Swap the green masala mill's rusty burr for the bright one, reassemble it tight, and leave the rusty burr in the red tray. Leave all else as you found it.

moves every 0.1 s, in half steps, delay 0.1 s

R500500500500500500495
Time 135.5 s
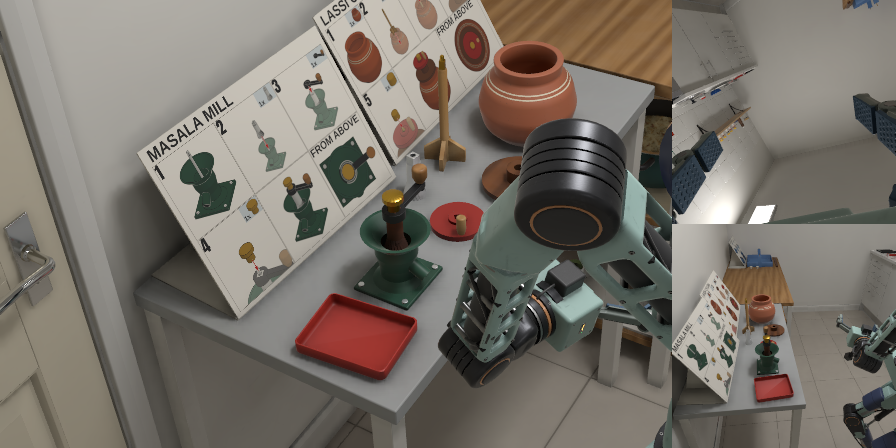C540 R580746512579507561441481579138e543660441

R491500508503502510500
R474498519508506525487
R453498535514512541500
R438498548520518557486
R426498558523520570500
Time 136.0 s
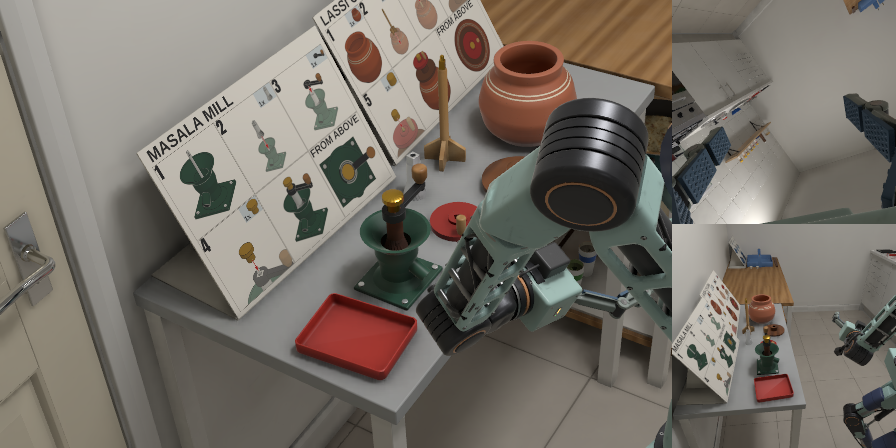C540 R572745517580520557453462580123e547657443

R421496562524522571485
R418496562524528571500
R418496562523532570485
R420498560517536567500
R418498562515542566485
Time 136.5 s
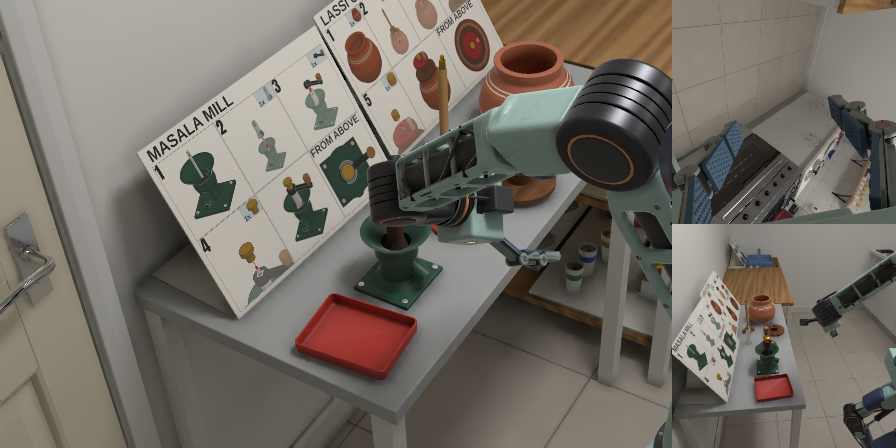C540 R551745534567559545511432573094e555652451

R417498560513548565500
R419496559511550562486
R419496559507552557500
R417498560503558556486
R416498561499562554500
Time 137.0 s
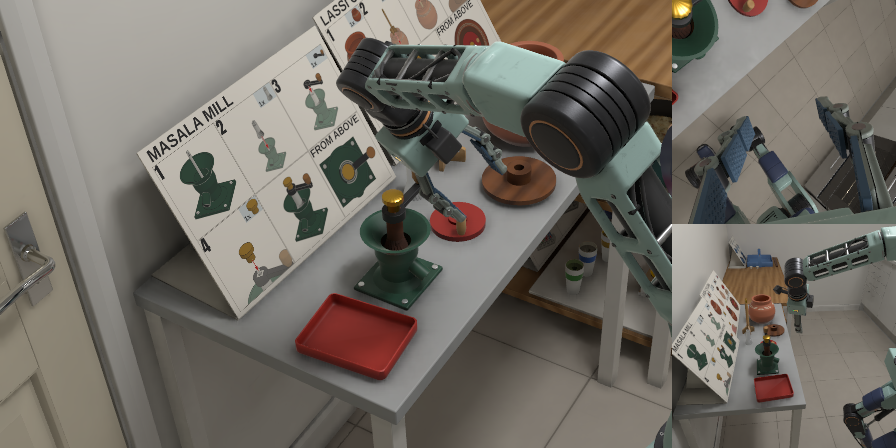C540 R528743550542587525575451545072e549656462

R416498561494562552489
R423506555491560547500
R432516547489562546500
R455526530490550535500
R476530512492536525500
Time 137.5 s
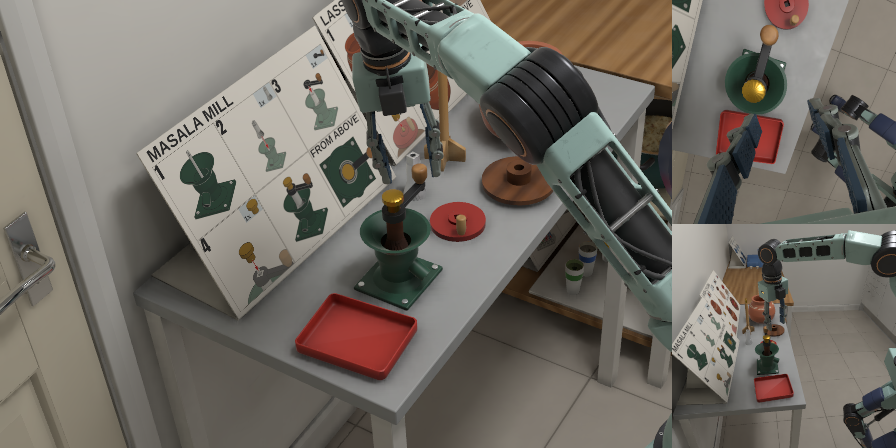C540 R508745565509600504599492493057e542667482

R491526502495520515500
R497514500
hold
hold
R498502501
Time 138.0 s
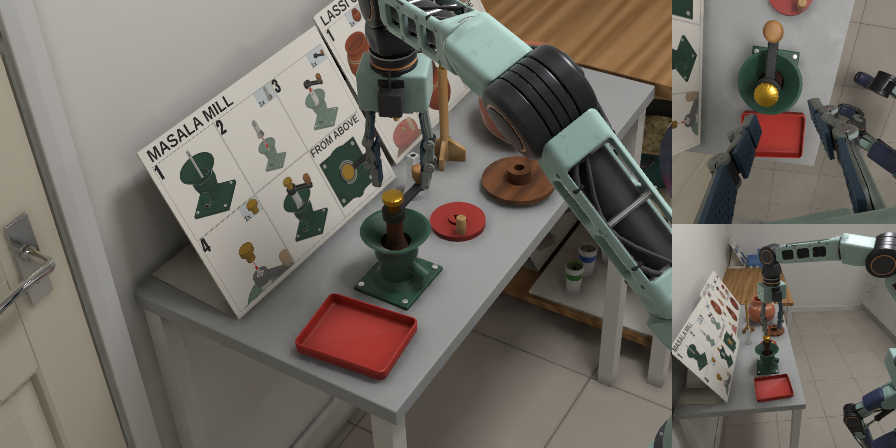C540 R506749566500600500598500481057e543668486

R492502512
R484506524
R482522526
R487538522e482528518
R492548512e482522510
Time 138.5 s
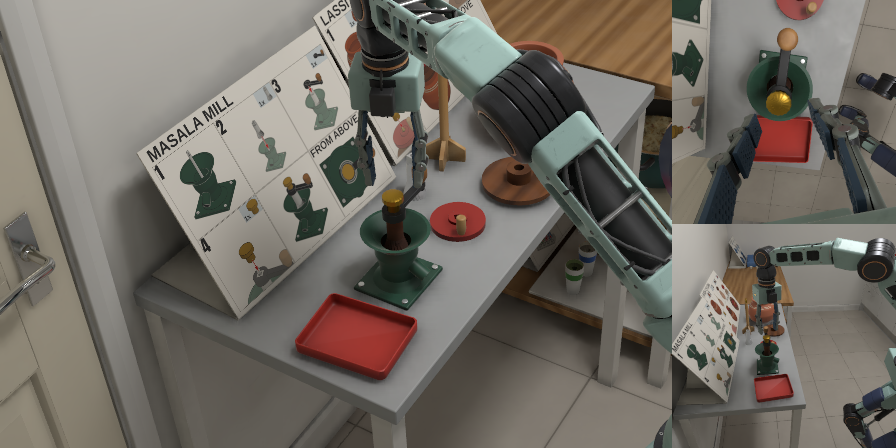C540 R503752570500600500598500481057e541672491

R495550504
R499542498
R499528498
R500514500
hold
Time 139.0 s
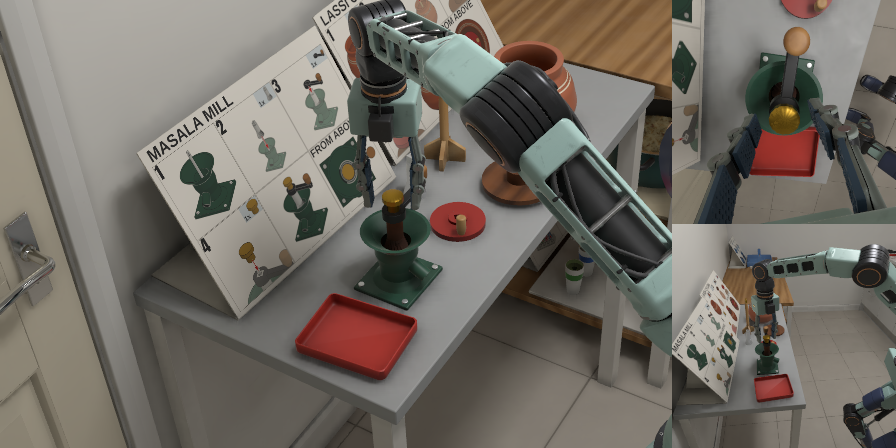C540 R502762571500600500598500481057e538676492

hold
R500500500500502500464
hold
hold
hold
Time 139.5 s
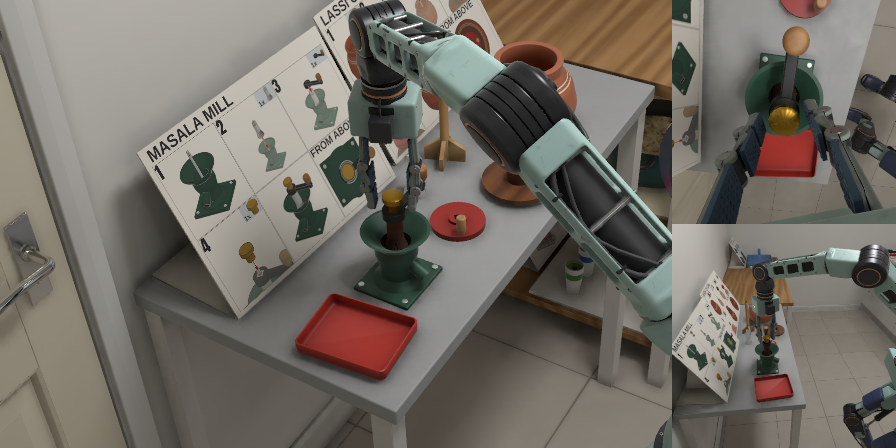C540 R502763571500600500598500480041e538676492

hold
hold
hold
hold
R500498500500456500500
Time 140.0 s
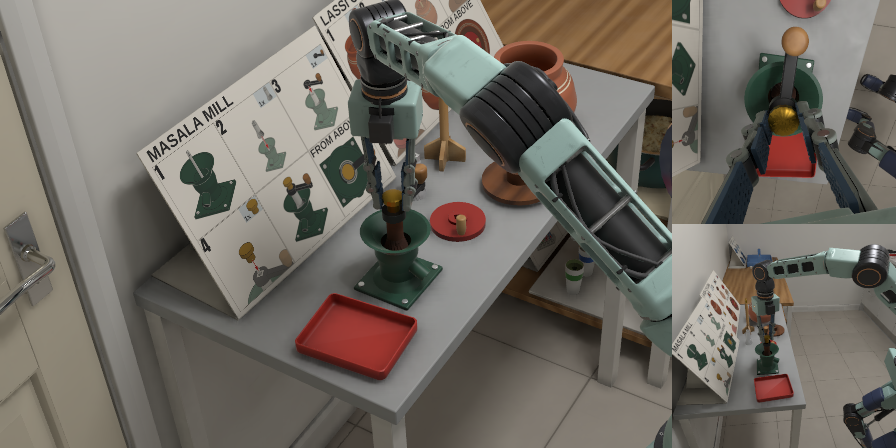C540 R502763571500600500598500480030e538676492

R500498500500412500500
R498498501500398500500
R498498501500396500500
R498498501500394500500
R497496500500396500500e515494508
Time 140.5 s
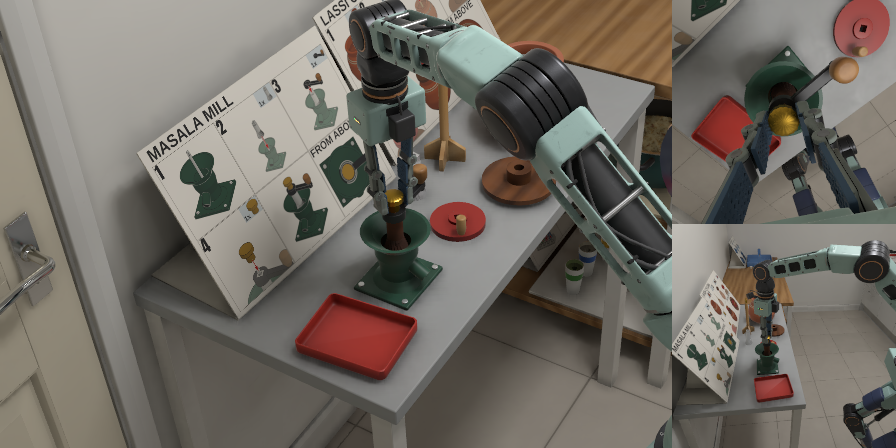C540 R503763571500600500582500557030e542674494

R497496500500396500500
R497496500500398500500
R497496500500396500500
R497496500500394500500
R497496500500396500500
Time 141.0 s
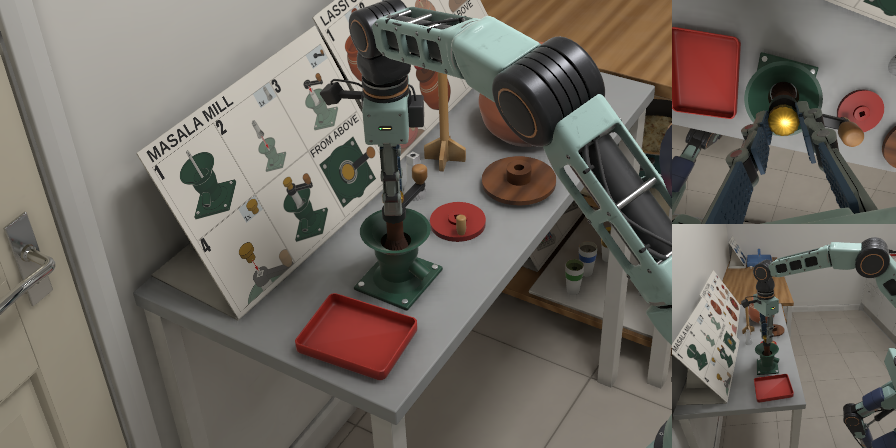C540 R503763571500600500498500600030e547672497

R496496498500398500500
R496494498500396500500
R497494497500396500500e512496508
R497494497500396500500
R497494497500402500500
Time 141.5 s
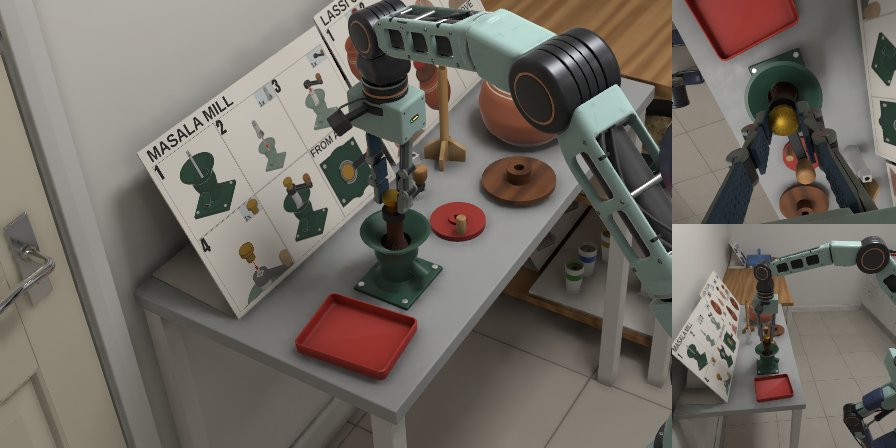C540 R503763572500600500417500555030e552671500

R497494497500438500500
R497494497500476500500
hold
hold
R500500500500500500500
hold
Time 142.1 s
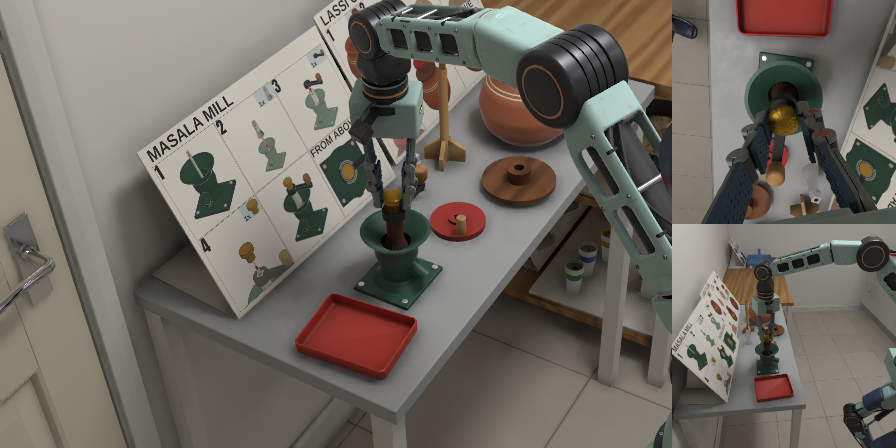C540 R503763572500600500402500520030e554671502

hold
hold
R500500500500500500511
hold
hold
R502500499
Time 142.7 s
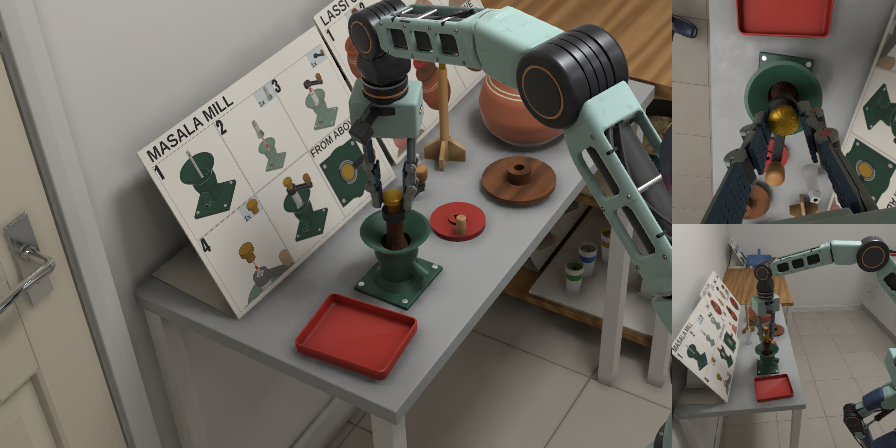C540 R503763572500600500402500520033e554671502

R502500499500504500500
R499498498500540500500
R497496497500584500500
R499496498500606500500
R500498500498610501500
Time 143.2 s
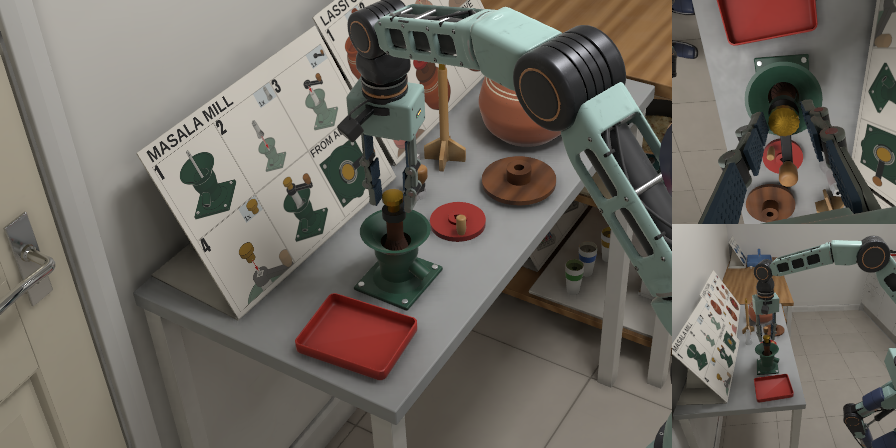C540 R502763571500600500413500549041e552671501

R500500500498612501500
R500502500500610500500
R500502500500610500500
R502500499500610500500e476506484
R502500499500612500500
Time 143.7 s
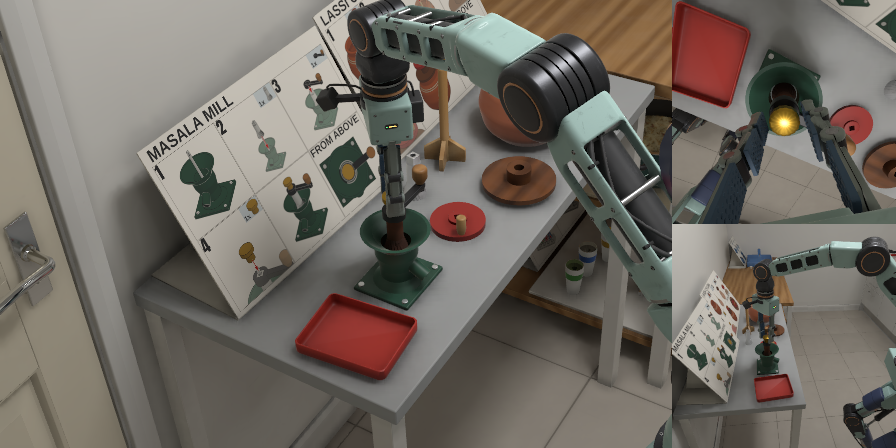C540 R502762571500600500497500600041e548672498

R499500498500612500500
R500500500498610501500
R500500500498610501500
R500502500500612500500
R500502500500610500500
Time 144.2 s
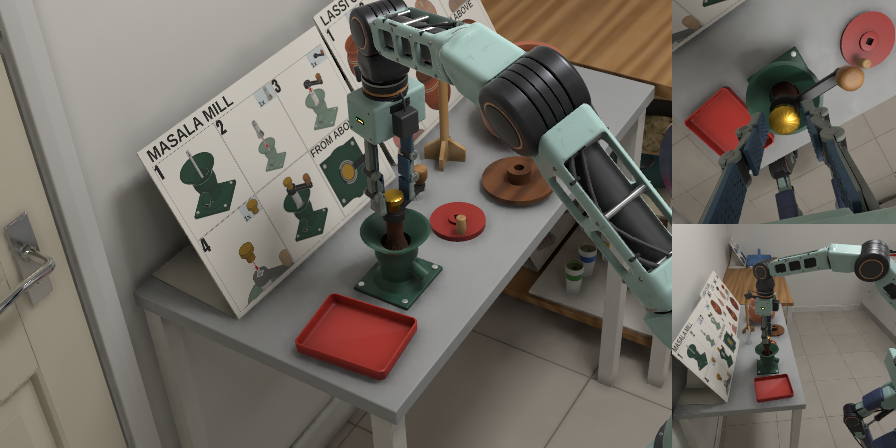C540 R503762571500600500579501561041e542674495

R500500500500612500500e476512487
R500500500500612500500
R499502498500612500500
R500500500500610500500
R501500502500612500500
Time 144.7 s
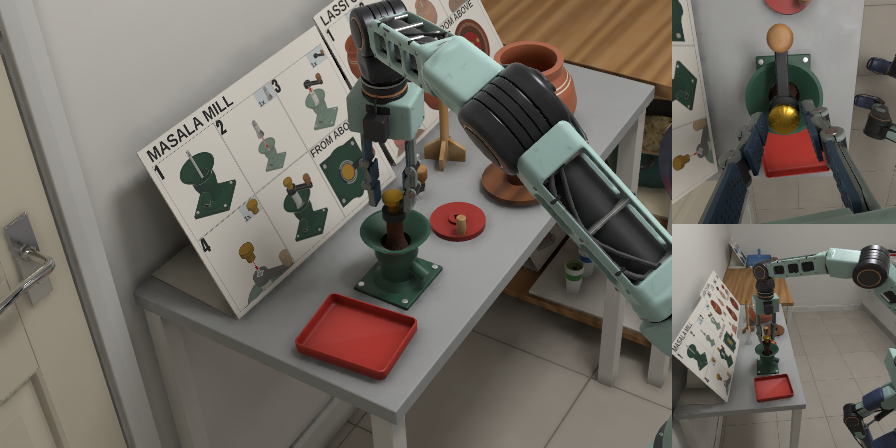C540 R502762571500600500589500454041e537677491

R500502500500610500500
R500500500500610500500e475516490
R502500499500606500500
R500500500500572500500
R500502500500528500500
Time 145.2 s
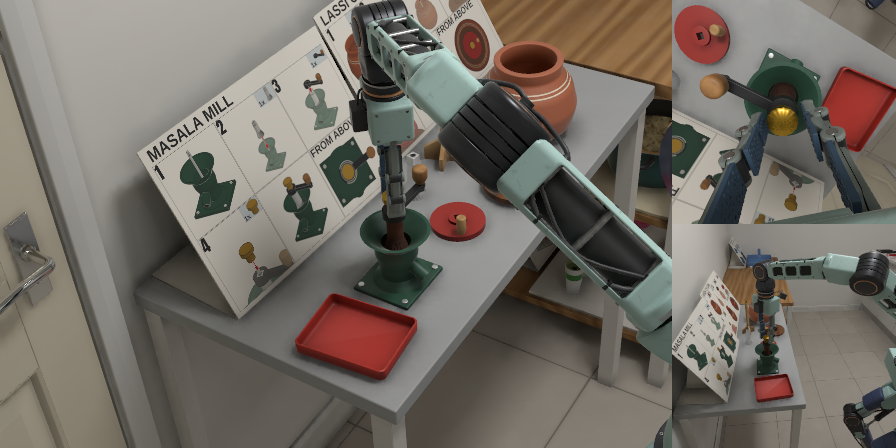C540 R502762571500600500505500400041e531680488

hold
R499500498500500500480
hold
hold
hold
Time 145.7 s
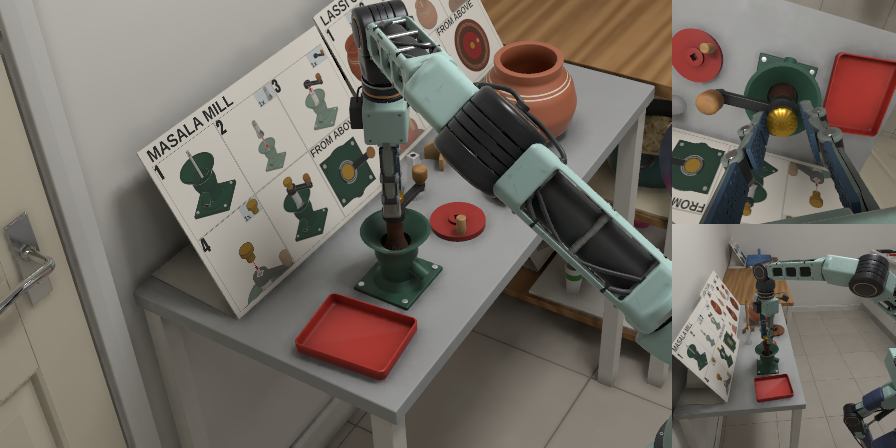C540 R502762571500600501492501400033e530681488

hold
hold
R500500497499496498500
R500500497500462500500
R500500497500418500500
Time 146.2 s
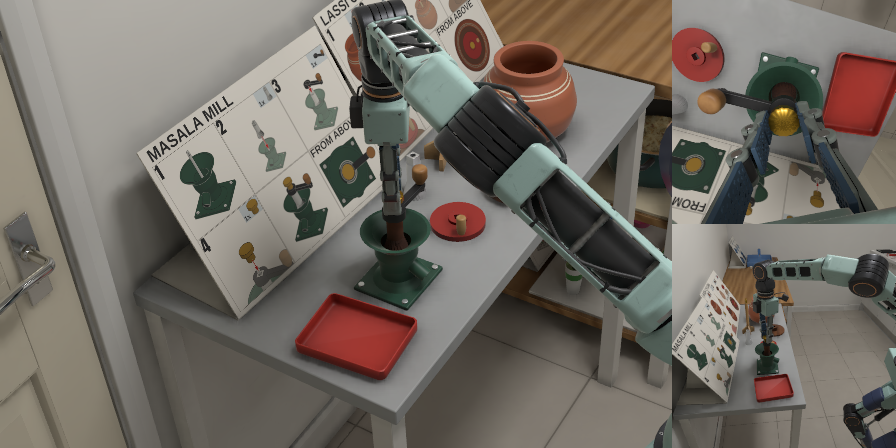C540 R502762572500600501493501400030e530681488

R500498497500396500500
R500498497500386500500e518488509
R500498497500388500500
R500498497500388500500
R500498497500388500500
